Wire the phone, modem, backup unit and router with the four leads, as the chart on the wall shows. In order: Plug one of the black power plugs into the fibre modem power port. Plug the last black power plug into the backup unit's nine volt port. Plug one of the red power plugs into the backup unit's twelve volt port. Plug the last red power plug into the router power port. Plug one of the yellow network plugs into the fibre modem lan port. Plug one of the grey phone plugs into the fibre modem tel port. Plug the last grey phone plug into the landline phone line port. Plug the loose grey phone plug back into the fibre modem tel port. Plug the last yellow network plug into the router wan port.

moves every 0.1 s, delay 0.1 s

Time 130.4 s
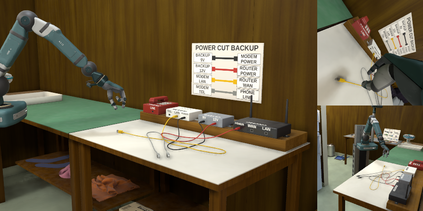C510 R453581686522594474589491545012t515527625i515566626m506543574e349478678

R528498435500512500500
R528498436500512500500
R528498436500511499500
R528498436499510499500
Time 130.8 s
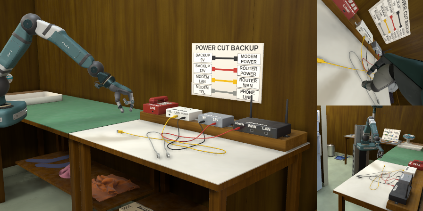C510 R464581661517594470595492529012t515527625i515566626m506543574e356483671

R528499436499510499500
R528499436499510500500
R527499437500509500500
R527499437499509499500
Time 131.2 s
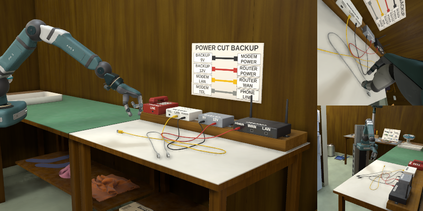C510 R476580635513594468598492516012t515527625i515566626m506543574e365491662

R527500437499508499500
R528501437499508499500
R527502438500507500500
R523505446500506500500
